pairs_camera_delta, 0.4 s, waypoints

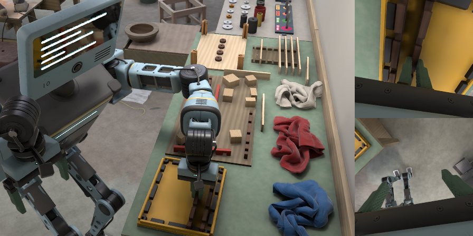R -304 165 853, 1 78 62, -60 50 -62, 110. L 61 230 1137, 1 79 62, -97 -14 20, 10. Base. Camera 930, -1 -78 -62

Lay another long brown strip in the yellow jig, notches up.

R: position x=+0 y=+0 z=+0 | L: position x=+0 y=-1 z=-1 rotation rx=+0.0 ry=-0.4 rz=-0.3 grip=+15 | base forward=+0 left=+0 turn_left=+0.0
